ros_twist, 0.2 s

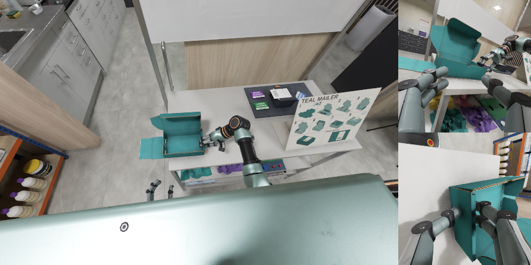R 434 -72 50, 1 64 -77, 2 77 64, 9, tips 0 -13 145, 12 13 146, -12 13 147. L 247 136 72, 90 -43 12, -44 -86 25, 55, tips 0 37 145, 12 -35 147, -12 -35 147. Base. Head -7 60. Camera 117 -7 754, 49 -6 -87, -12 -99 0

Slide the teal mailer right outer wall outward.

right_twist: {linear: {x: -0.121, y: -0.132, z: 0.001}, angular: {x: 0.00, y: 0.00, z: 0.00}}
right_gripper: {position: 0.000}
right_thumb: {thumb_x: 0.000, thumb_y: 0.000, thumb_z: 0.000}
right_index: {index_x: 0.000, index_y: 0.000, index_z: 0.000}
right_middle: {middle_x: 0.000, middle_y: 0.000, middle_z: 0.000}
left_twist: {linear: {x: -0.002, y: -0.002, z: 0.001}, angular: {x: 0.00, y: 0.00, z: 0.00}}
left_gripper: {position: 0.055}
left_thumb: {thumb_x: 0.000, thumb_y: 0.000, thumb_z: 0.000}
left_index: {index_x: 0.000, index_y: 0.000, index_z: 0.000}
left_middle: {middle_x: 0.000, middle_y: 0.000, middle_z: 0.000}
cmd_vel: {linear: {x: 0.000, y: 0.000}, angular: {z: 0.00}}
head: {pan: 0.00, tilt: 0.00}
